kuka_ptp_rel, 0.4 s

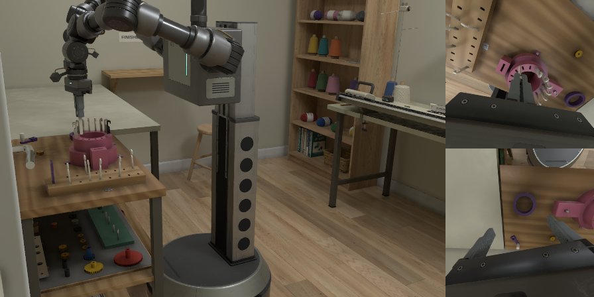R joints 130 44 -126 120 -71 21 146, 458 -329 220, 0 0 -100, -24 97 0, 110. L joints 114 5 -112 93 -70 23 11, 524 54 191, 0 0 -100, 24 -97 0, 3. Torso joints 683. Base. Camera 807 1631 531, -45 -85 -29, -88 47 2

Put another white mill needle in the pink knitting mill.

R: PTP_REL {A1 0.10, A2 0.06, A3 0.04, A4 0.20, A5 -0.02, A6 -0.02, A7 0.14}
L: PTP_REL {A1 -1.69, A2 -4.14, A3 0.32, A4 -4.73, A5 -0.55, A6 0.09, A7 3.96}
L: GRIP(0.0)
